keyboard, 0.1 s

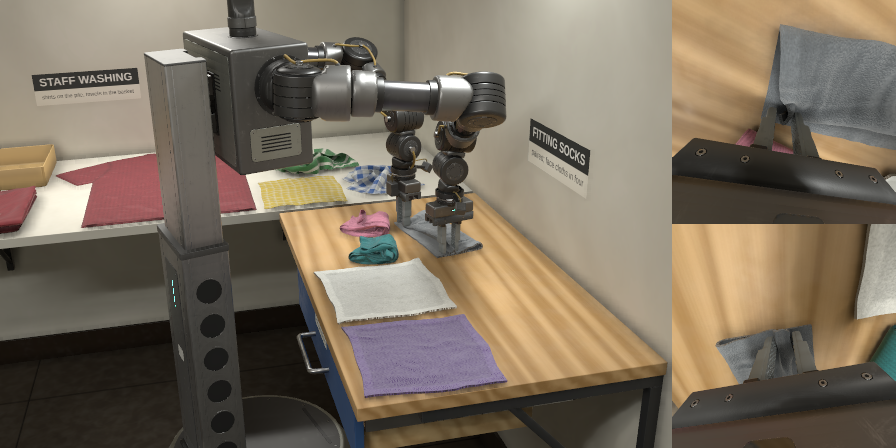R 255 790 1814, 0 100 0, -92 0 -39, 24. L 158 788 2005, 0 100 -1, 40 -1 -92, 22. Base. Camera 1608, -1 37 93, 100 3 0

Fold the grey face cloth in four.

R> d2 w1 x7 L> d1 s2 x10
